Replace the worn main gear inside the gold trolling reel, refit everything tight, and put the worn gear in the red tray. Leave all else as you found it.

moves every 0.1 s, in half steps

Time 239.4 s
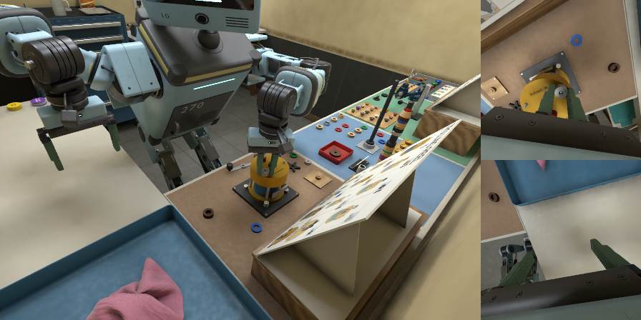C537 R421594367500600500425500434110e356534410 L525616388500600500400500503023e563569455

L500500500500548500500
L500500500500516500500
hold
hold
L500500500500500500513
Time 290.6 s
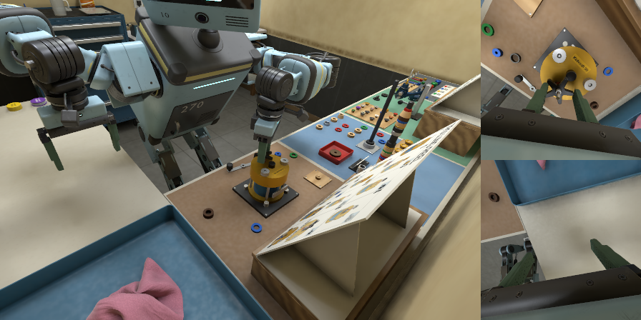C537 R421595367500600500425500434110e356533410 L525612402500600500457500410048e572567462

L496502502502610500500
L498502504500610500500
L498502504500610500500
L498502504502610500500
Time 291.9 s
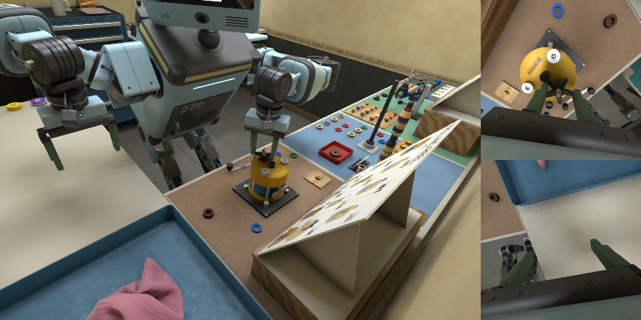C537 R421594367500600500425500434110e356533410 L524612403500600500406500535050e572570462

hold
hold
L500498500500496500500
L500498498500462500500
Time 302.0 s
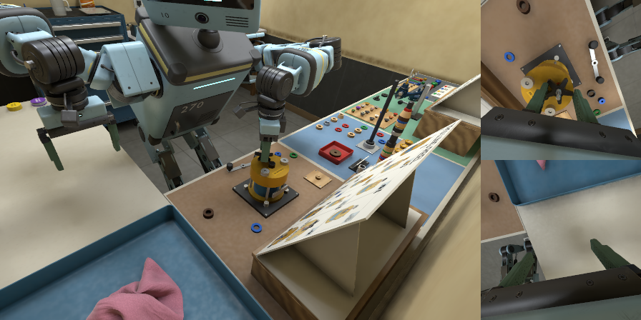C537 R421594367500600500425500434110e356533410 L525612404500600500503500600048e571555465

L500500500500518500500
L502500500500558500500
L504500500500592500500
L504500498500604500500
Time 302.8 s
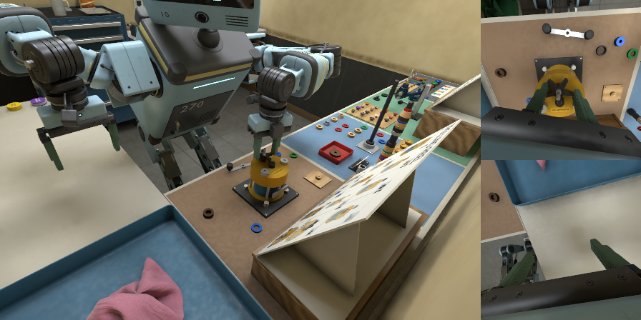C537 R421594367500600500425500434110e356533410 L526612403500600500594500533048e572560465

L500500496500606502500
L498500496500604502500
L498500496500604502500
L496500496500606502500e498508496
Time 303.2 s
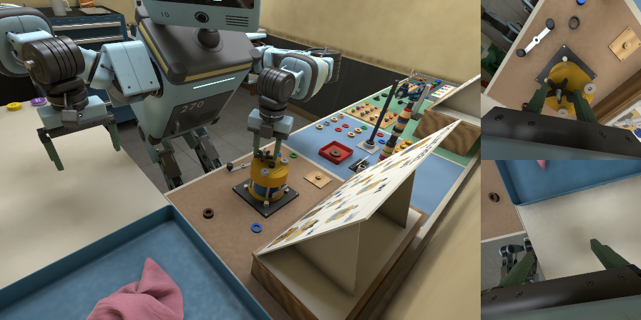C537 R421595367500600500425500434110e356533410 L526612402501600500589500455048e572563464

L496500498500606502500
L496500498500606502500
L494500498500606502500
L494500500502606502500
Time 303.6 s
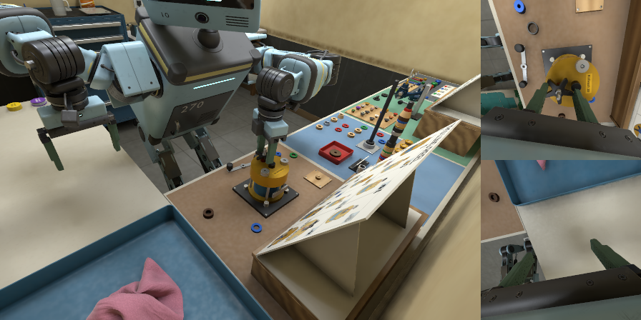C537 R421594367500600500425500434110e356533410 L526612402501600500529499404048e572565463

L494500500502606502500
L494500502502606502500e500502500
L494500502502606502500
L496502504502606502500
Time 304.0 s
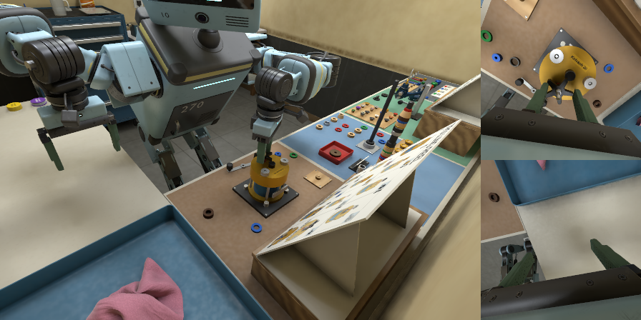C537 R421594367500600500425500434110e356533410 L525613402500600499452500412048e572567462

L496502504502606502500
L496502506502606500500
L498502506502594500500
L498502504502566500500
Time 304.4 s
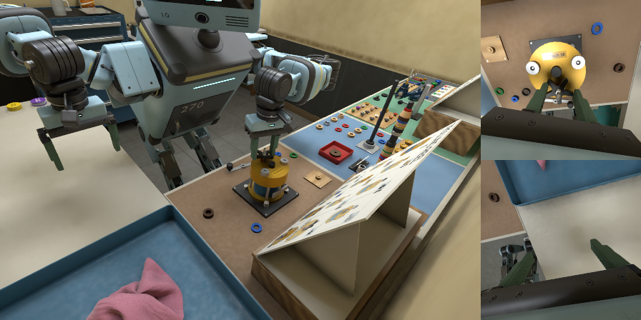C537 R421595367500600500425500434110e356533410 L524613402500600499407500464048e572569462

L498500504502542500500
L500500504502534500500
L500500504502528500500
L500500502502514500500
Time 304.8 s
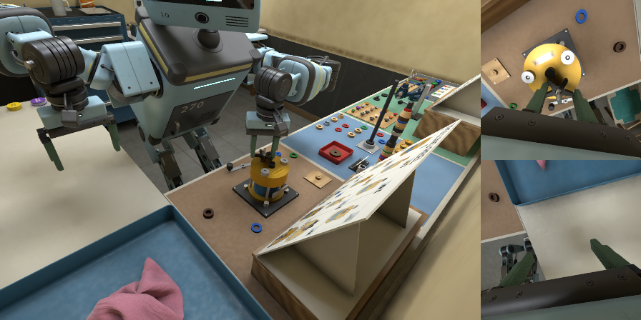C537 R421595367500600500425500434110e356533410 L524613403500600499400500498048e572570462

hold
hold
L500500502502500500524
hold
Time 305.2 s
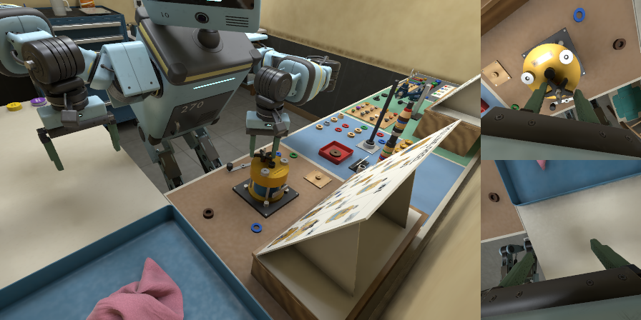C537 R421594367500600500425500434110e356533410 L524613403500600500400500500059e572570462

hold
hold
L500500500500482500500
L500500498500440500500
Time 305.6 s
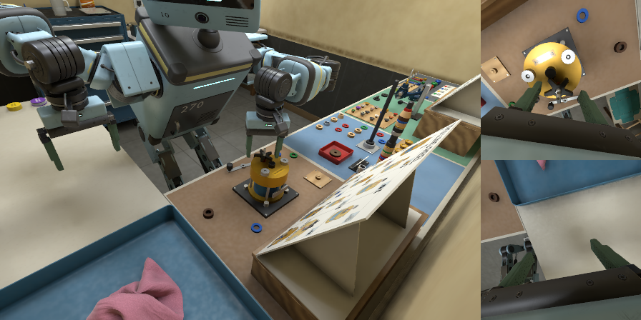C537 R421594367500600500425500434110e356533410 L524613403500600500401500488072e572570462

L500500496500406500500
L502500496500394500500e498484500
L502500496500394500500
L504500496500394500500
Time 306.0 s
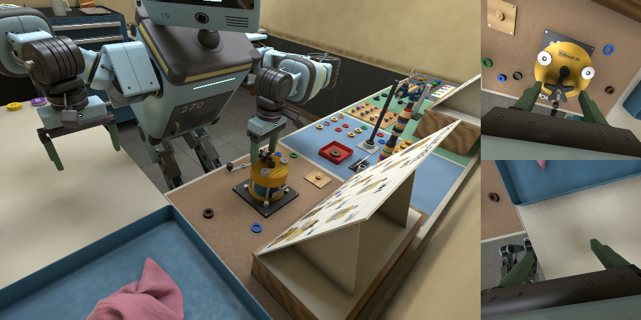C537 R421595367500600500425500434110e356533410 L524613402500600500439500421072e572567462

L504500498500392500500
L504500498500392500500
L504500500500392500500
L504500500502392500500
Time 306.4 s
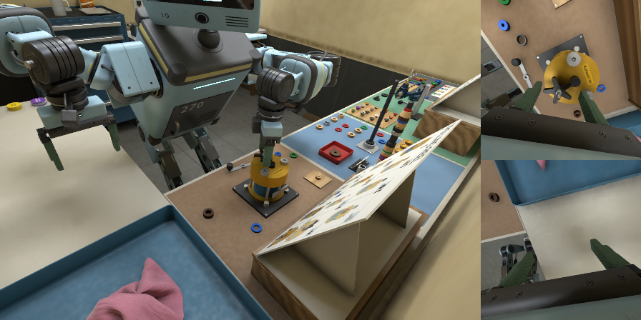C537 R421594367500600500425500434110e356533410 L525613402500600500517500401072e572566463

L504500502502392500500
L504500502500392498500
L502500502500410498500
L500500502500452500500
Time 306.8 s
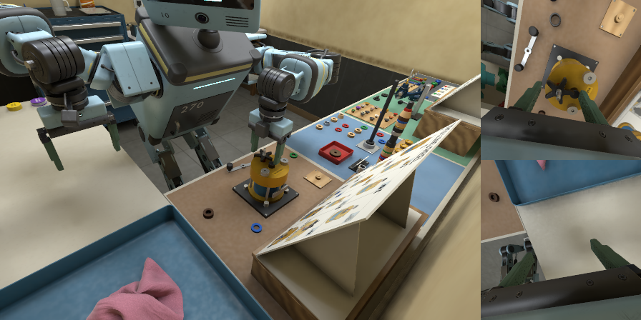C537 R421594367500600500425500434110e356533410 L526613402500600500577500437072e572564463

hold
hold
L500500500500502500466
hold
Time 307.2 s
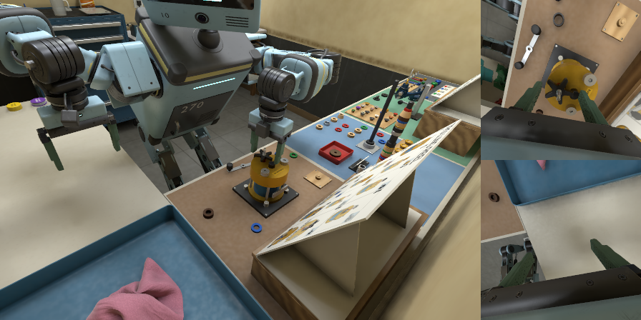C537 R421594367500600500425500434110e356533410 L526613402500600500578500438063e572564463

L500500500500500500500
hold
L500500500
hold
L500500500500504500500
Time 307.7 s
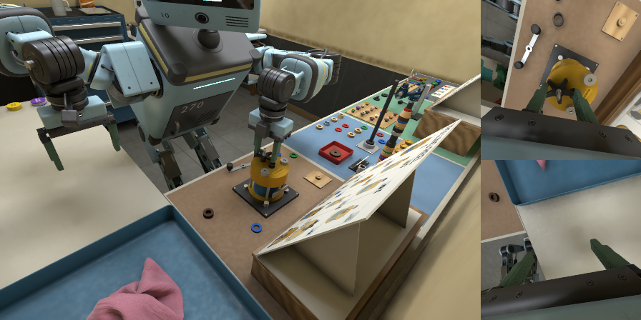C537 R421594367500600500425500434110e356533410 L526613402500600500578500438048e572564463

L500500500500516500500
L500500500500528500500
L498500500500532500500
L498500500500530500500
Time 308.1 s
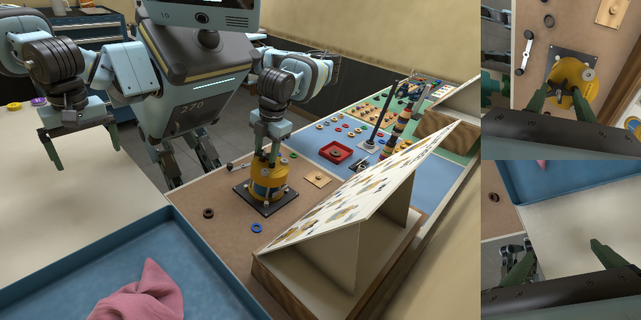C537 R421594367500600500425500434110e356533410 L526613402500600500564500424048e572565463

L498500500500530500500e498498498
L498500500500532500500
L498500500500530500500
R500500500 L500500500500498500500
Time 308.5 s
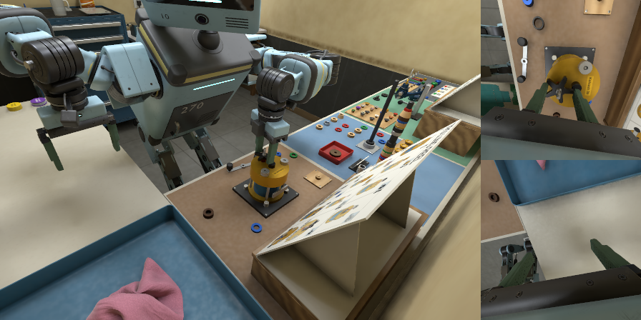C537 R421595367500600500425500434110e356533410 L525613402500600500550500413048e572565463

hold
hold
hold
hold
L506500504500504500500
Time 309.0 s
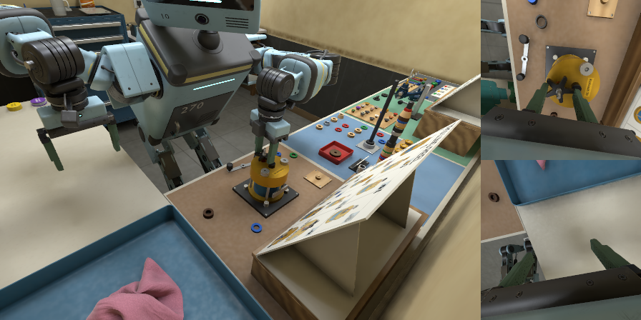C537 R421595367500600500425500434110e356533410 L525613402500600500555500416047e572565463

L506500504500508500500
hold
hold
L506500504502504498500
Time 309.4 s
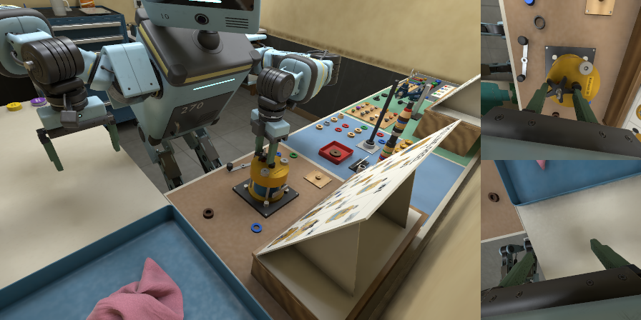C537 R421595367500600500425500434110e356533410 L525613402499600500551500414047e572565463

L504500502502508498500
L504500502502510498500
L504500502502512498500
hold
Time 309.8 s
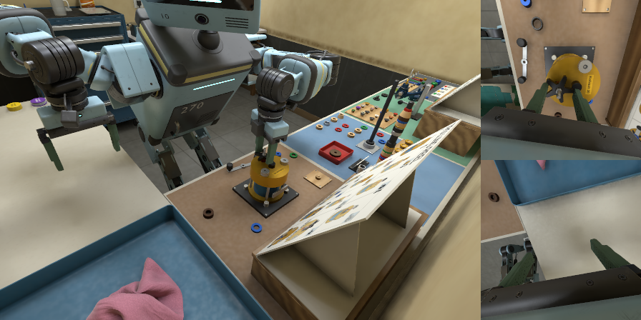C537 R421595367500600500425500434110e356533410 L525613402500600500547500412047e572565463

L506500504
hold
hold
L500500500500500500500
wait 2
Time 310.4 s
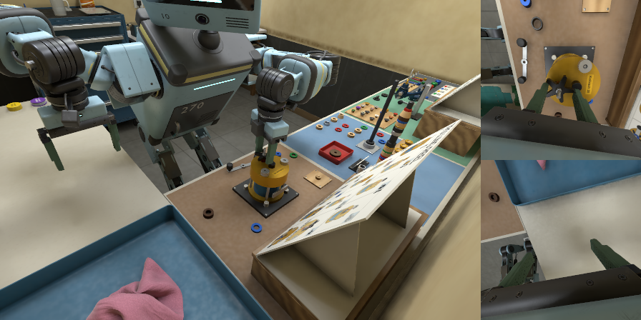C537 R421595367500600500425500434110e357533410 L525613401500600500547500412047e572565462

hold
L502500502500500500525
hold
hold
hold
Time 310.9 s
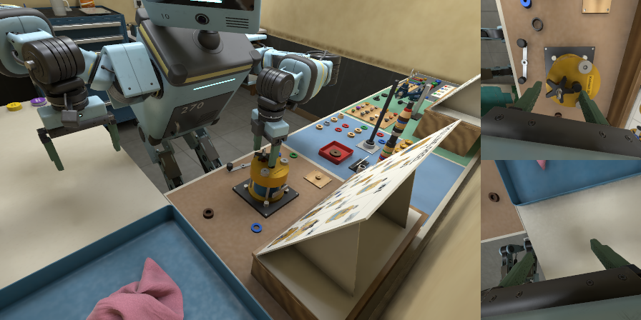C537 R421595367500600500425500434110e356533410 L525613402500600500547500412072e572565463

L500494500500502500500
L502478500500506500500
L502462506500504500495
L495454518
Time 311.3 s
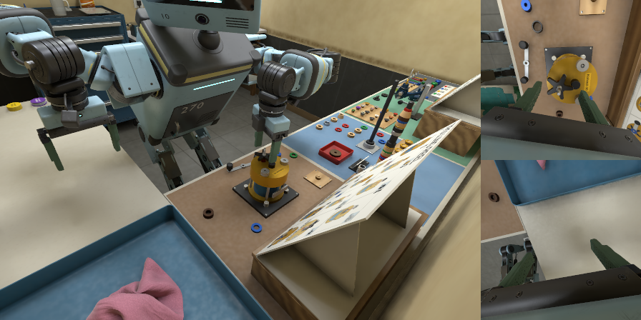C537 R421595367500600500425500434110e356533410 L525608402500600500545500411067e572563463

L484460533500498498489
L471482559500496498500
L462510576500494500485
L462536576502494500500
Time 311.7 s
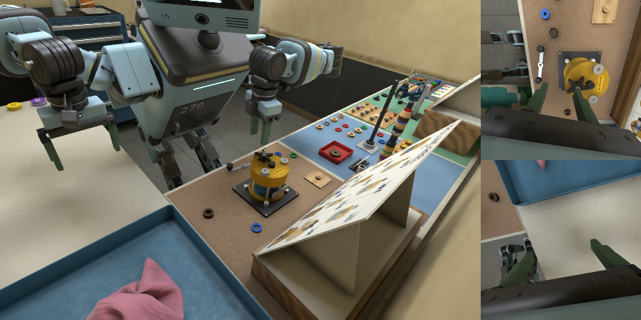C537 R421595367500600500425500434110e356533410 L520604414500600500547499412042e575560467

L466558570502494500489
L471574559500494500500
L480584543500494502500e514536507
L487588527502496502500
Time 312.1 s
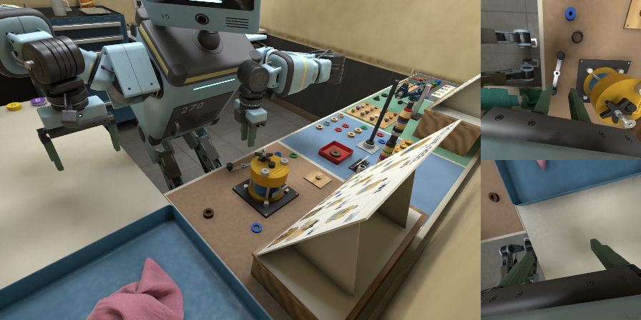C537 R421595367500600500425500434110e356534410 L513620427500600500551500414031e578567469

L493580514502498500500
L496560506500498500500
L498536502
L500516500
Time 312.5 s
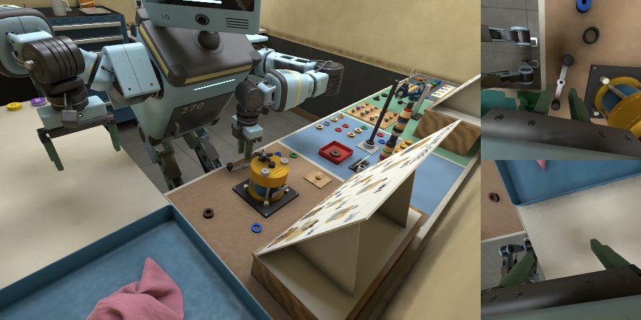C537 R421595367500600500425500434110e356534411 L512633429500600500552500415031e578574468

hold
hold
L500514498
L498528496
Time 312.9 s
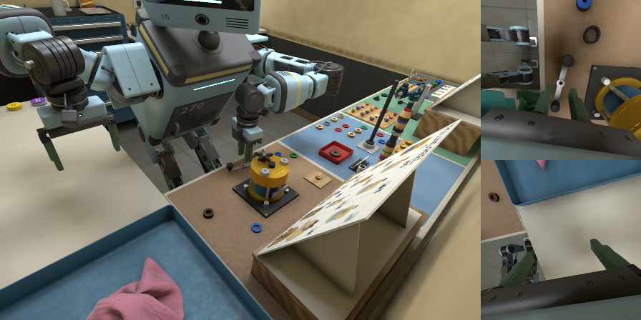C537 R421595367500600500425500434110e356534411 L512635429500600500552500415031e578576468

L498536498
L500536500
L500530500
L500522500
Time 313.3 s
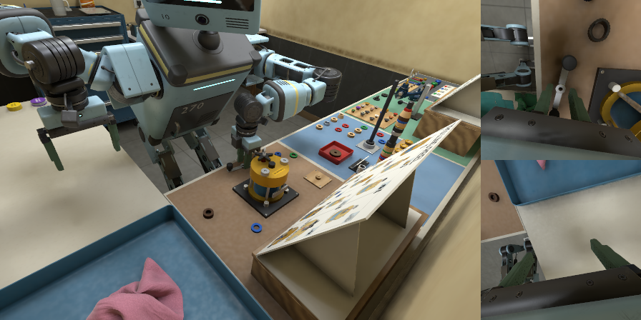C537 R421595367500600500425500434110e357534410 L512642429500600500552500415031e578580468

L500512500
hold
hold
L500500500500502500478
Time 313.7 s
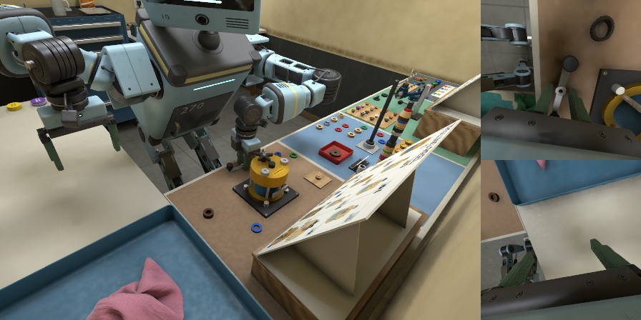C537 R421595367500600500425500434110e356534411 L512644429500600500552500415031e578581468

hold
L500500500500500500500
hold
L500496500
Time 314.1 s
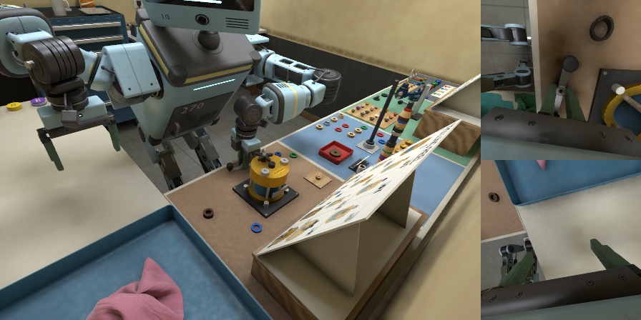C537 R421595367500600500425500434110e356534411 L512644429500600500552500414019e578581468

L500480500
L502460498500498500500
L504436492500496500500
L507416484500492500500e496448500
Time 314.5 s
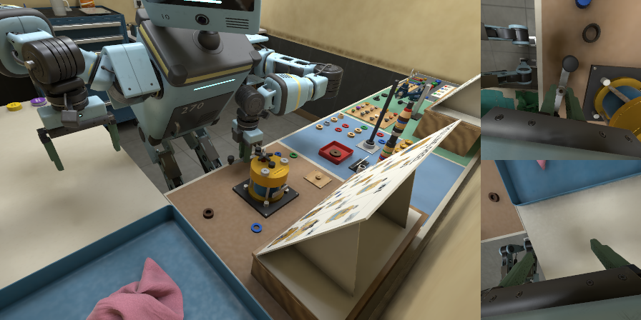C537 R421595367500600500425500434110e357534410 L512635428500600500553500415019e578576468

L513408473500490500500e496440502
L520408463500490500500
L524414453500488500500
L527420447500488500500
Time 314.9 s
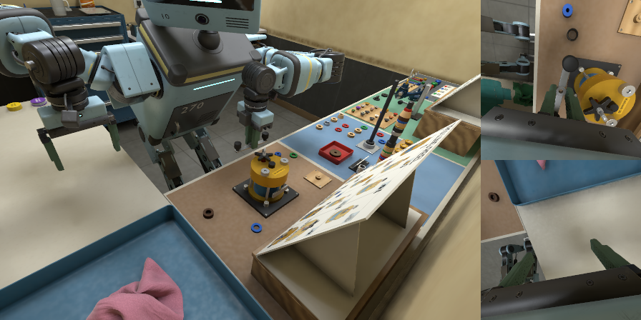C537 R421595367500600500425500434110e356533410 L517613418500600500561500421019e577565468

L531426437500488500500
L533438436500490500500
L529460441500492500500
L524482451
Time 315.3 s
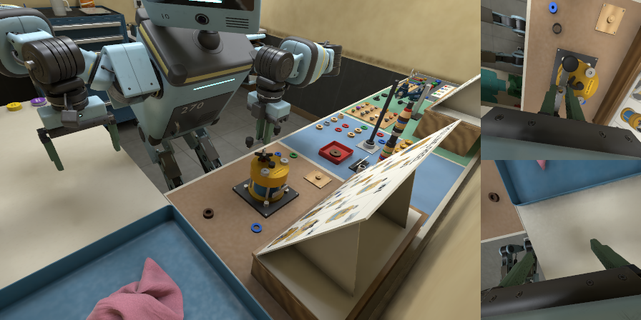C537 R421595367500600500425500434110e356533410 L524601405499600501566501425019e572559465

L515504471498498498500
L506518490
hold
L500504500
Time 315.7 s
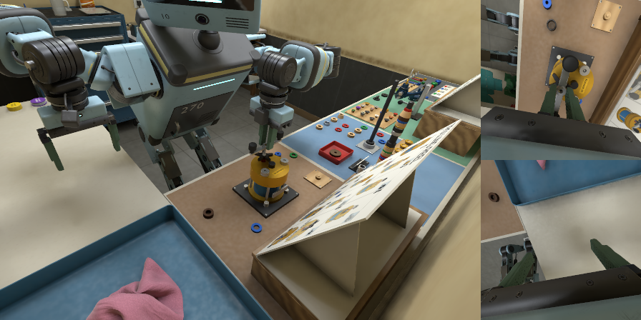C537 R421595367500600500425500434110e356533410 L525604403500600500567500426019e571560464

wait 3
L498500500
L496502500
L498506500
L500510500
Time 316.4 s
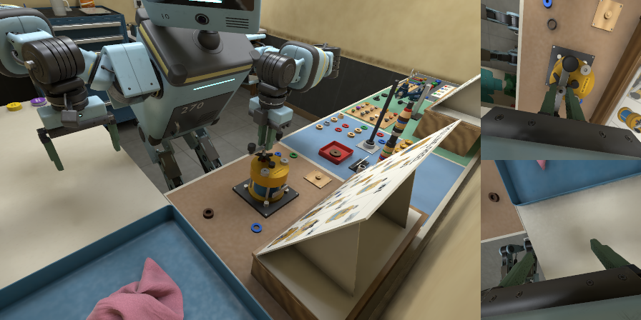C537 R421595367500600500425500434110e356533410 L525604403500600500567500426019e571560463

L500512500
L500510500
L500510500
L500510500
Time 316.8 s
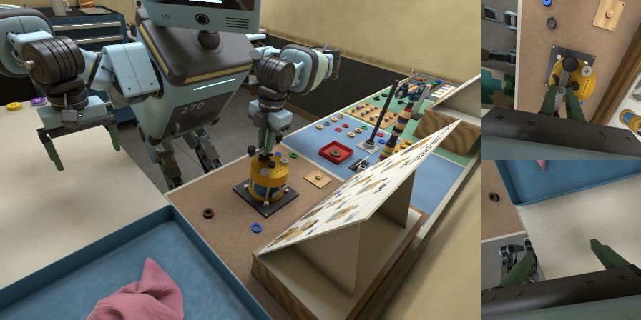C537 R421595367500600500425500434110e356533410 L525607403500600500567500426019e571562463

L500512500
L500510500
L500510500
L500508500
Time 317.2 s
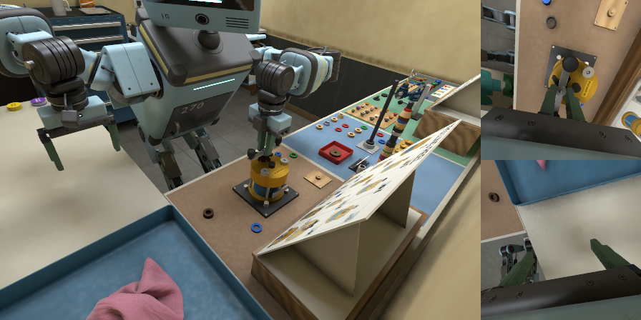C537 R421595367500600500425500434110e356533410 L525609403500600500567500426019e572563463

hold
hold
L500500500
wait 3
L500500500500500500512
hold
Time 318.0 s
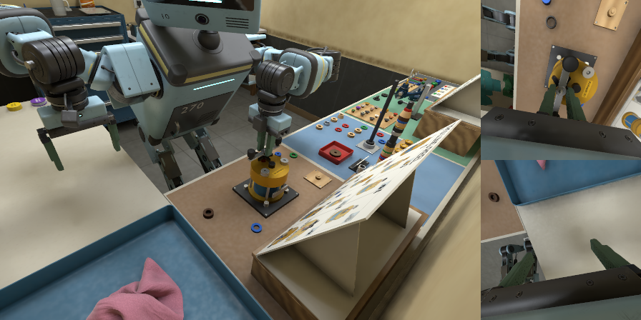C537 R421595367500600500425500434110e356533410 L525609403500600500567500426028e572563463

hold
hold
L500494500
L500480500
L502464504500498500500
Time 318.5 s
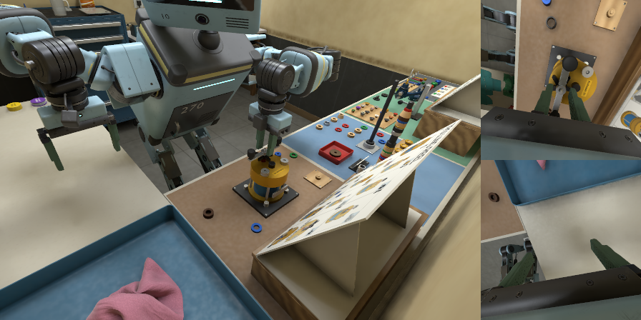C537 R421595367500600500425500434110e356533410 L525607403500600500567500426031e572562463

L507454518502494500500
L518456541502488500500
L531472568500478500500
L540492588500472500503
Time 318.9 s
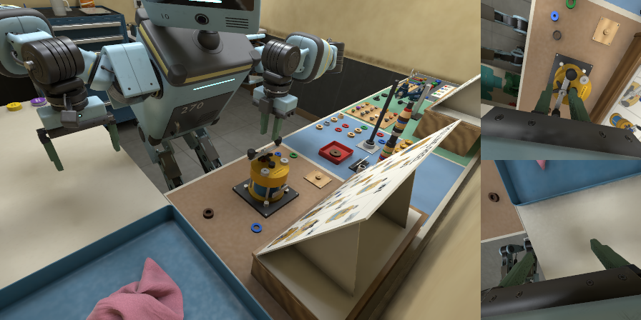C537 R421595367500600500425500434110e356533410 L529599411500600500574500433031e577558470

L541510592500468500500
L538526588500466500500
L536538582502464500500
L532548576502464500500e538518572
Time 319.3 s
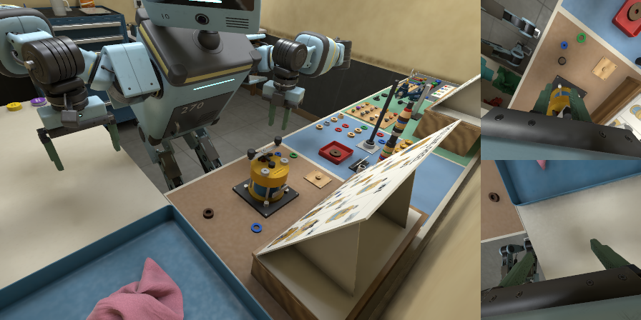C537 R421595367500600500425500434110e356534410 L537603431500600500589500454034e589560487

L529560570502464500500e535524570
L527570561500464500503e529532564
L524582549500466500500
L518592539500470500500
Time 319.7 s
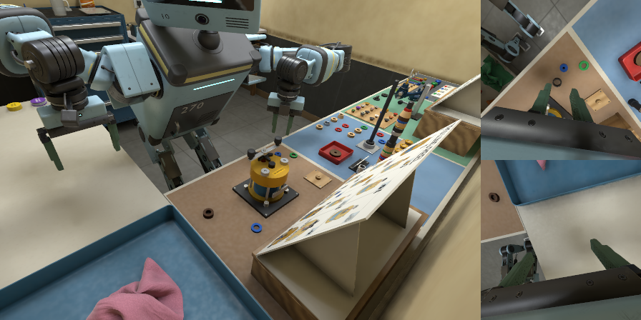C537 R421594367500600500425500434110e356533410 L543616443500600500597500476037e595567501

L511594525502474500500
L505586512502480500500
L502564506500490500500
L500540502
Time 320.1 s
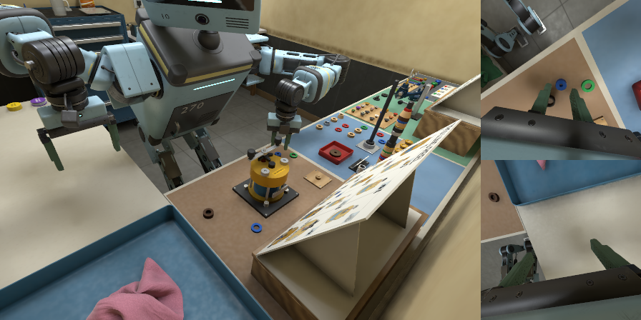C537 R421595367500600500425500434110e356534410 L545637448500600501600500494037e597578505

hold
L500504498
hold
L500500500
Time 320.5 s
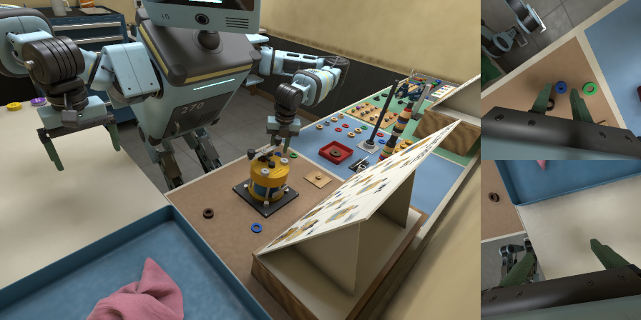C537 R421595367500600500425500434110e356533410 L545639448500600500600500494037e597579505

L500504500e502494502
L500512498
L502518496
L502520498
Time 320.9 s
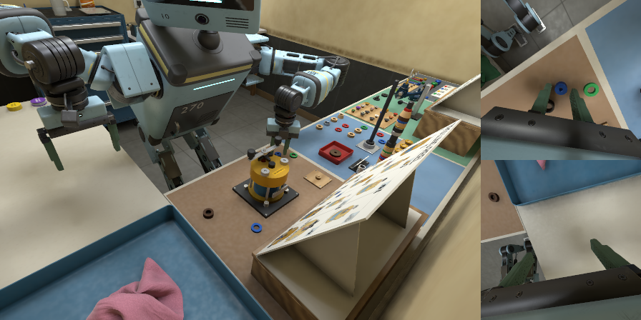C537 R421595367500600500425500434110e356533410 L545642448500600500600500494037e597580504

L500516500
hold
L500502500500500500477
L500500500
hold
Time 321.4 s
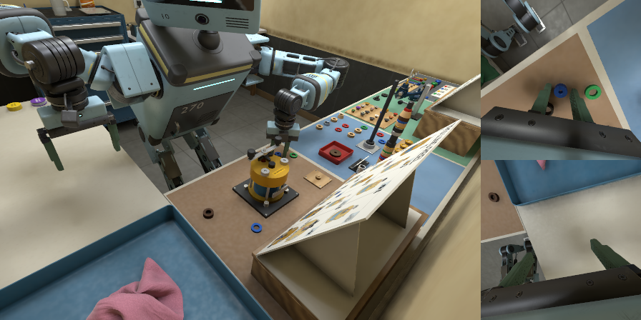C537 R421595367500600500425500434110e356533410 L545644448500600500600500494037e597581504

hold
hold
hold
hold
hold
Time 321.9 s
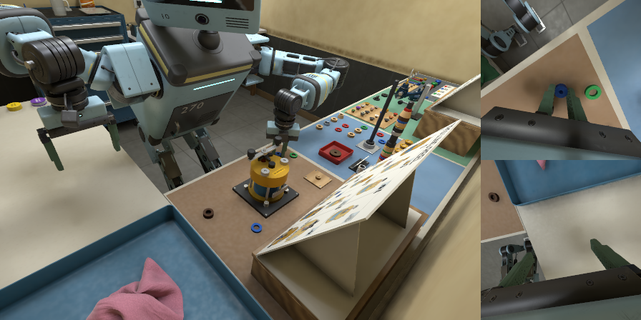C537 R421595367500600500425500434110e356533410 L545644448500600500600500494023e597581504

L500492500500498500500
L500474500500494500500
L498452496500482500500
L497428490500464500500
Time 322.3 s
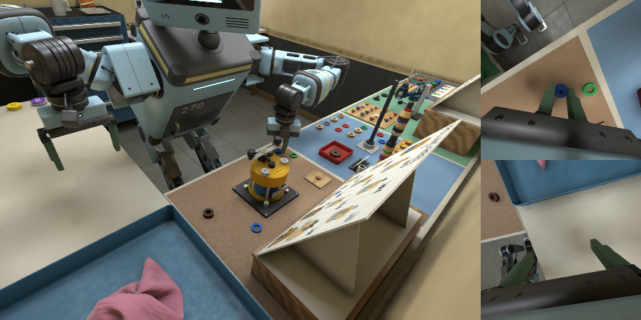C537 R421595367500600500425500434110e356533410 L545638448500600500600500501023e597578504

L493412482500446500500e493450482
L487406471500430500500e486440467
L480408459500418500500e482440457
L477414449502410500500e474438451
